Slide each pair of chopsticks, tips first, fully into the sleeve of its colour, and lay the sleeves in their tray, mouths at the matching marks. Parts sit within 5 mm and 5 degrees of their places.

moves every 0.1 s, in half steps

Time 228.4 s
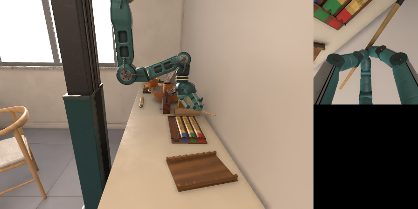C520 R552575443559581502575444536002t500497651i511506655m489506655e467535446

R498500504499496498500
R488494526490476501500
R479486549480454501500
R474484565477442501500
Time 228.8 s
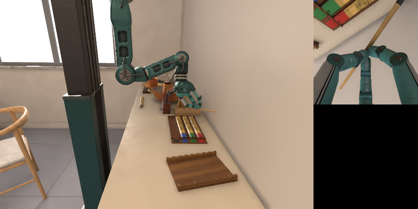C520 R550574448558581506567448552002t500497651i511506655m489506655e465535446

R469484569477438501500
R466482571479438503500
R465482572477438501500
R460482574479438500500
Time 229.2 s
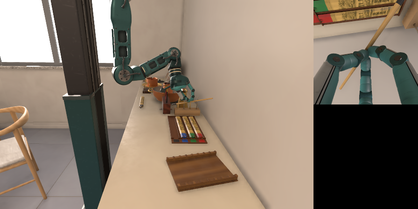C520 R543571464552584517537460584002t500497651i511506655m489506655e461535444

R459482575480436498500
R456482575480436498500
R453482574480438498500
R449482573480438498500
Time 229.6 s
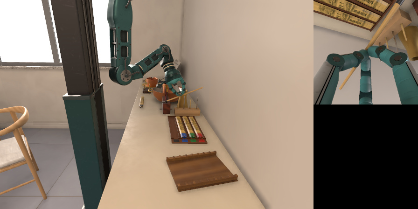C520 R533567480542587526495474596002t500497651i511506655m489506655e461534441

R446480572482438497500
R444480569480436496500
R443478565482438494500
R440480562482438494500
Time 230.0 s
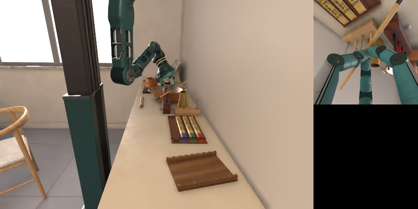C520 R521563494532590530452489587002t500497651i511506655m489506655e463535440

R433486560480438496500
R426498558482436497500
R419514553483440502500
R415546539484448509500
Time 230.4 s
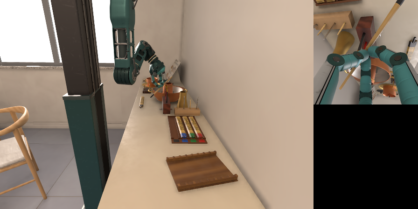C520 R506562507521593529418500558002t500497651i511506655m489506655e465535441

R415574520483458514500
R421590497479466515500
R426596479473472515500
R434600469469468513500
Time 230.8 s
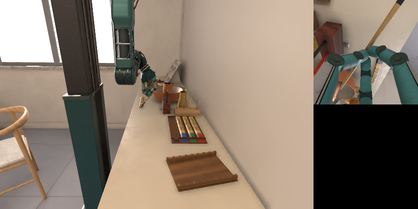C520 R488580507505598517406499534002t500497651i511506655m489506655e466534439

R443604470468462509500
R454600487474456504500
R466592503482454500500
R481574508492466499500
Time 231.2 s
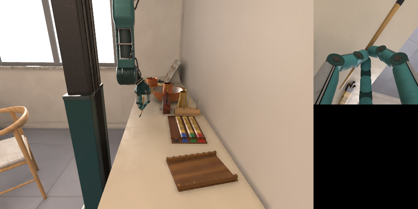C520 R478601503500600498400500505002t500497651i511506655m489506655e467535440

R491554508498482501500
R498528504
R500510500501498502500
R500500500
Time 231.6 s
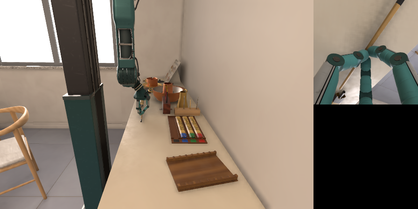C520 R477608504500600497400500496002t500497651i511506655m489506655e467535442

hold
hold
hold
R495506512502502499500
R488512523
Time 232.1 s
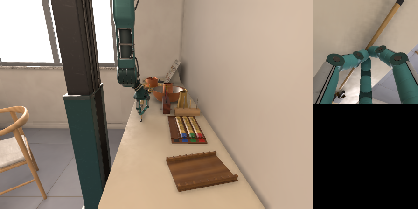C520 R477608505500600497400500497002t500497651i511506655m489506655e467535443

R491510529
R494504526
R495500522
R493500516
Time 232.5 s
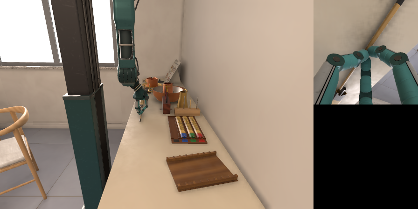C520 R475610511500600498400500497002t500497651i511506655m489506655e466535448

R493500514
R495500512
R496500514
R497500518
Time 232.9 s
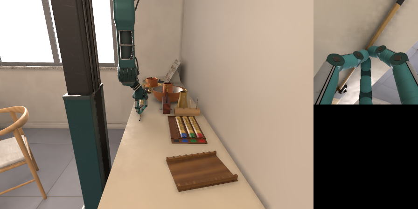C520 R474610513500600498400500497002t500497651i511506655m489506655e466535452

R500500521
R500502521
R498500525
R498500525
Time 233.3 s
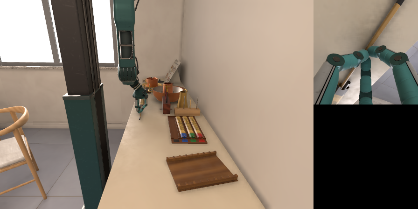C520 R474610518500600498400500497002t500497651i511506655m489506655e465534456

R500500518
hold
hold
hold
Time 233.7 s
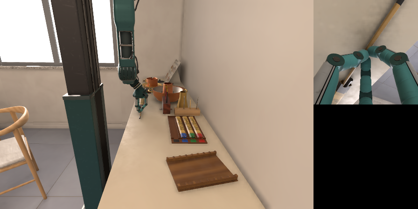C520 R474610521500600498400500497002t500497651i511506655m489506655e465534459

Rt500507496i495497497m505497497
Rt500501500i501500500m500500499
Rt500499500m499501500
Rt500498500i502501500m498501500
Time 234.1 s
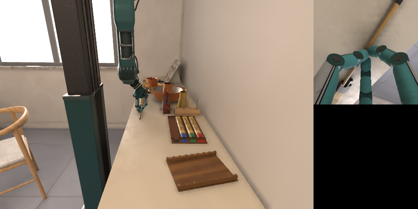C520 R474610521500600498400500497003t500496651i512507655m488507654e465534459

Rt500496500i502501500m498501500
Rt500490501i505503499m495503499
Rt500485501i508505498m492505498
Rt500487501i506503499m494503499
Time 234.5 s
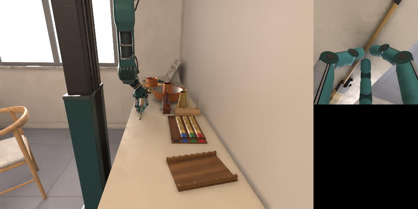C520 R474610520500600498400500497017t500486652i516509653m484509653e465534459

Ri503502499
hold
hold
hold
R502484487502492499500t500494500i505503500m496503500
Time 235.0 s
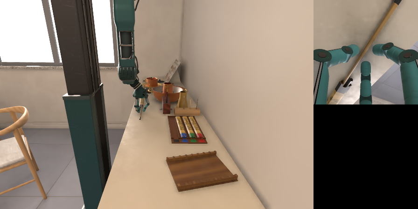C520 R474610520500600498400500497027t500478652i519511652m481511653e465534459

R504470470502482499500t500489500i509505500m491505500
R506470437501462502500t500486500i512507500m488507500
R508480411501446502500
R507502404503442500500
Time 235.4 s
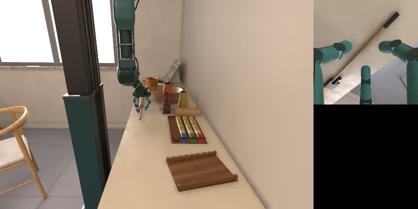C520 R475605509500600499404500472053t500464652i530517652m470517653e468535441

R504524415503448500500
R502536443501466502500
R500534476501482502500
R501520504
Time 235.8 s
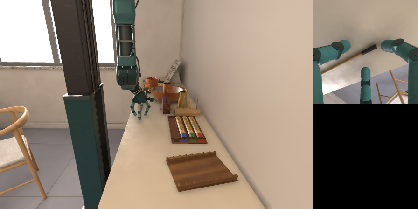C520 R475611497500600501415500448057t500463652i532518652m468518653e470532426

R500508521
R499500535
R498500544
R497500564
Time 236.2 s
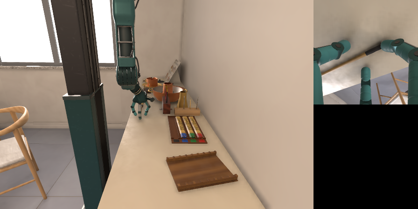C520 R475612503500600501415500447057t500463652i532518652m468518653e469533431

R495500583
R494500592
R496500593
R496500590
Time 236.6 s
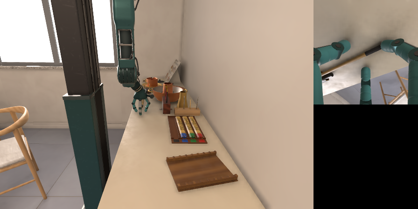C520 R474612521500600500415500447057t500463652i532518652m468518653e466535449

R495498589
R494498585
R493498577
R492498565
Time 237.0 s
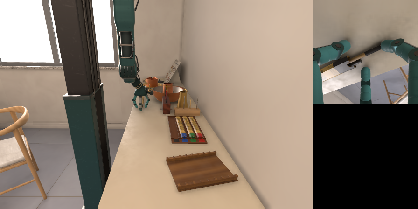C520 R473612539500600500415500447057t500463652i532518652m468518653e464532468

R494498555
R497498545
R498498538
R498498531
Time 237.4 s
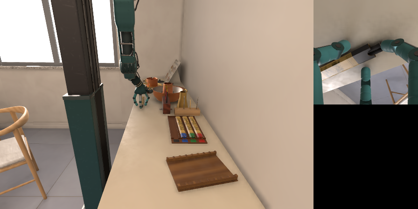C520 R472611549500600500415500447057t500463652i532518652m468518653e463528479

R499500527
R500500524
R500500521
hold
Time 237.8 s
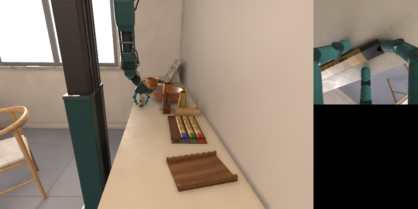C520 R472611554500600500415500447057t500463652i532518652m468518653e463525485

hold
R501496492
R500488484
R500482482
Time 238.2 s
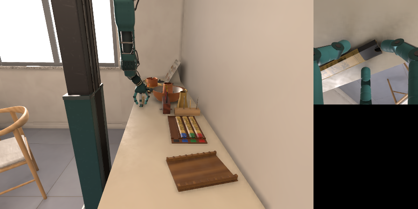C520 R472610553500600501415500447057t500463652i532518652m468518653e463526483

R501478486
R501484492
hold
hold
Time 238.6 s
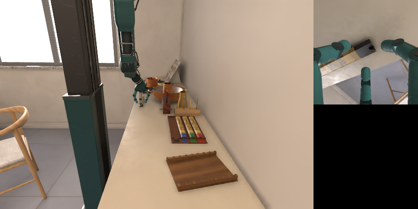C520 R472607551500600501415500447057t500463652i532518652m468518653e463528480

hold
R498484513500510500500
R495466528500524500500
R492456552500542500500
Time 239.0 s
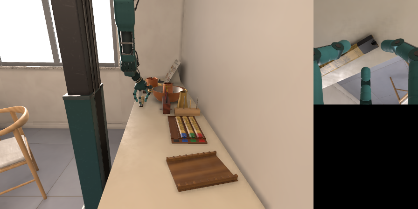C520 R472604554500600501411500454057t500463652i532518652m468518653e463526483

R489452564497554500500
R491422560497548500500
R494390545497536500500
R497376527500526500500
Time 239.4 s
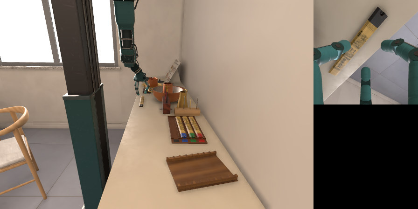C520 R470588566500600500401500486057t500463652i532518652m468518653e460516499

R497378518500518500500
R498400510498512501500
R498426510498508501500
R500462506
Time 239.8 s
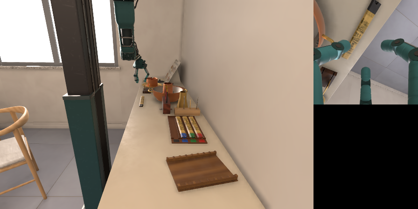C520 R469567569499600500400499496057t500463652i532518652m468518653e460513503

hold
R502500499499500498500
hold
hold
